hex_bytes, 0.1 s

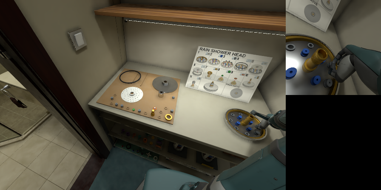R 648 566 307, 4 100 2, 84 -4 55, 0, tips 18 40 104, 20 50 105, 7 43 65. Base. Camera 581, 0 71 70, 100 0 0

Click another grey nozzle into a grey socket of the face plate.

8008027B6800800800FFF8007BC8157F784481280080181B800800800
